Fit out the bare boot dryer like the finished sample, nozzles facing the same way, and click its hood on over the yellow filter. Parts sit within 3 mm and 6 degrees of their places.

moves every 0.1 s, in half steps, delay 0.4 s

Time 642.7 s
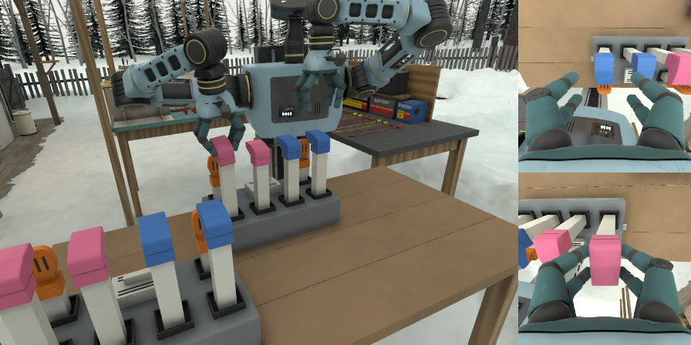C523 R475554424504599517408510461034t519476630i519526631m481525631r481475631e414525456 L537538452500600500408500460069t519543631i519458631m481457631r481543631e610493472

R502520507476500506500
R502520505482500504500
R500518504
R501512503
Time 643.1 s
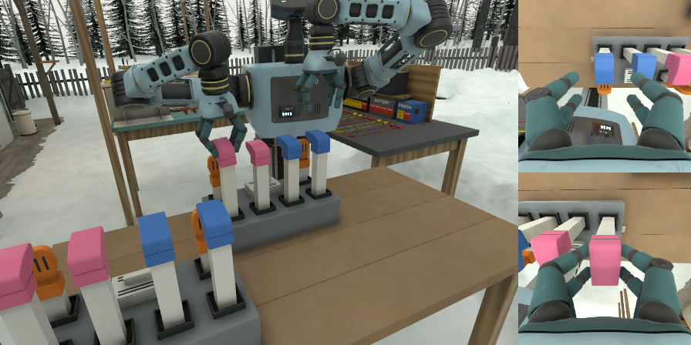C523 R475556425501600508408504460034t519476630i519526631m481525631r481475631e413525458 L537538452500600500408500460069t519543631i519458631m481457631r481543631e610493472

R501506503
hold
R503500503499500502500
hold
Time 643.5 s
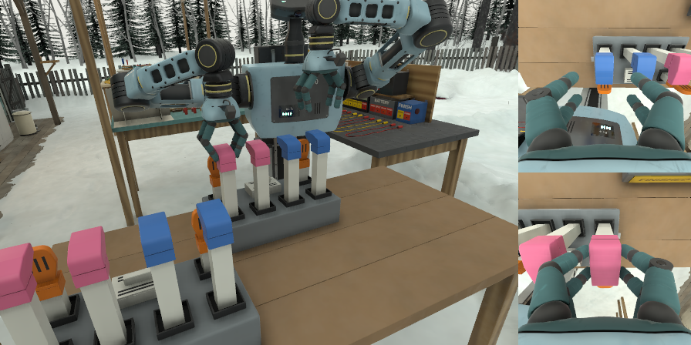C523 R475559425499600500408499460034t519476630i519526631m481525631r481475631e411526460 L537538452500600500408500460069t519543631i519458631m481457631r481543631e610493472

hold
hold
Rt500510498i500483495m500483495r500516495
Rt500501500i500501500m500501500r500501500
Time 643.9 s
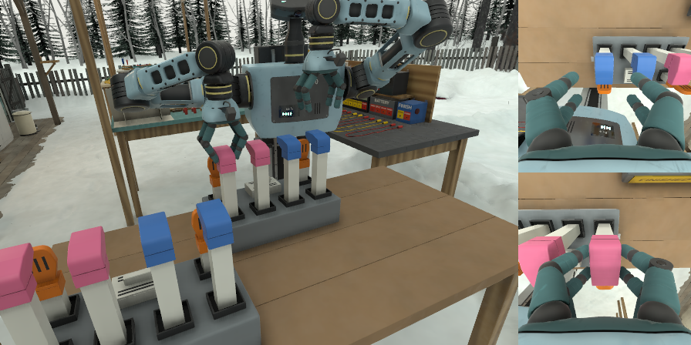C523 R475560425499600500408499460034t519476630i519526631m481525631r481475631e411526460 L537538452500600500408500460069t519543631i519458631m481457631r481543631e610493472

Rt500498500i500502500m500502500r500498500
Rt500496500i500504500m500504500r500496500
Rt500493500i500505500m500506500r500493500
Rt500493500i500505500r500493500
Ri500503500r500495500
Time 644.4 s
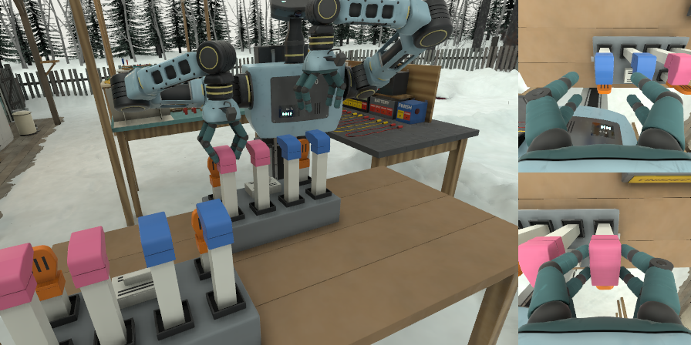C523 R475560425498600500408499460037t519475631i519528631m481527631r481474631e411526460 L537538452500600500408500460069t519543631i519458631m481457631r481543631e610493472

Rr500498500
R501490503
R501472503t500500501
R501448503
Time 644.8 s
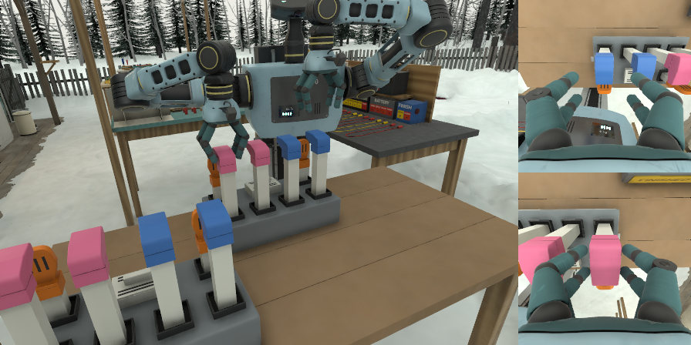C523 R475560425498600500408499460049t519468631i519532631m481533631r481468631e411526460 L537538452500600500408500460069t519543631i519458631m481457631r481543631e610493472

R501424503
R501412503499500497500t500488500i500513500m500512500r500488500
R501412503t500480500i500520500m500520500r500480500
R501422503m500518500e514466490
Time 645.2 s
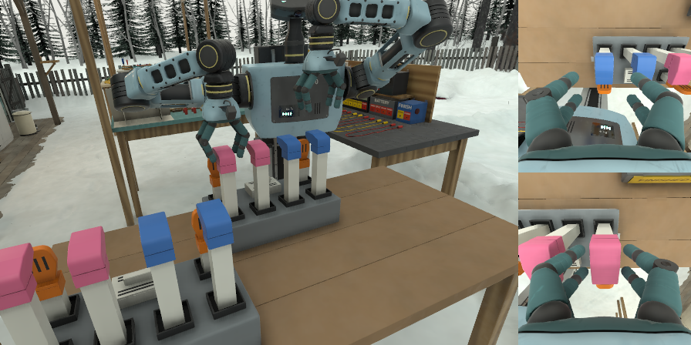C523 R475558425498600500408499460051t519466631i519533631m481533631r481467631e412525459 L537538452500600500408500460069t519543631i519458631m481457631r481543631e610493472

R501438503e512464496
R501458503e508470501
R501478503
hold
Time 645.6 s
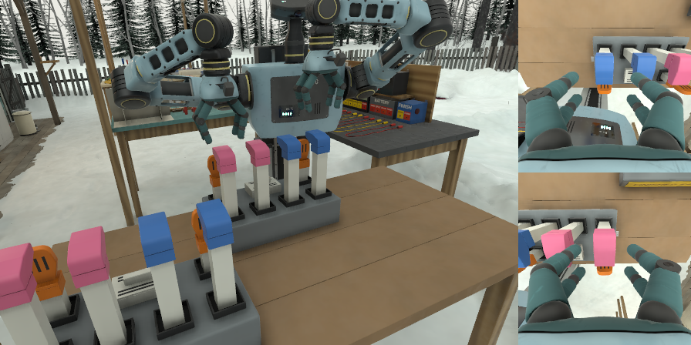C523 R475544425500600499408500460077t519453632i519545632m481546632r481455631e414521457 L537538452500600500408500460069t519543631i519458631m481457631r481543631e610493472

hold
hold
hold
hold
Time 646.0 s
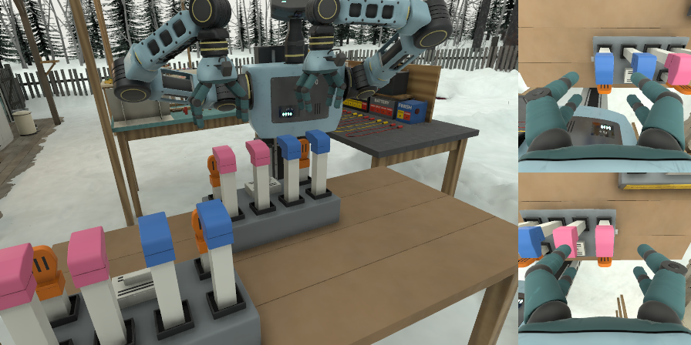C523 R475537425500600499408500460090t519447631i519552631m481553631r481447631e415517457 L537538452500600500408500460069t519543631i519458631m481457631r481543631e610493472

hold
hold
hold
R501498503
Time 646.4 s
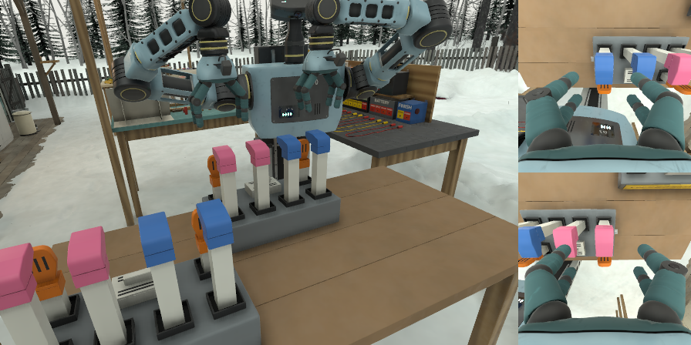C523 R475537425500600500408500460090t519447631i519553631m481553631r481447631e415517457 L537538452500600500408500460069t519543631i519458631m481457631r481543631e610493472

hold
hold
hold
hold
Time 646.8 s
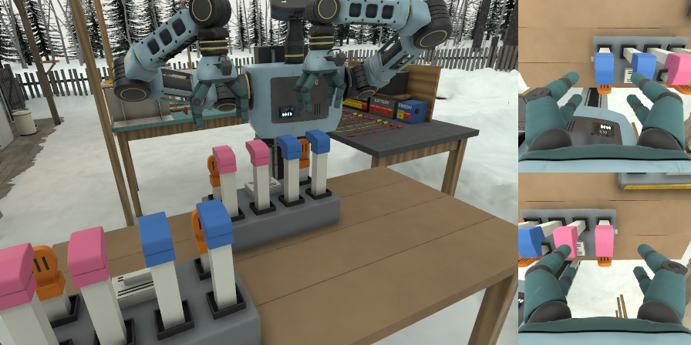C523 R475537425500600499408500460090t519447631i519553631m481553631r481447631e415517457 L537538452500600500408500460069t519543631i519458631m481457631r481543631e610493472

done
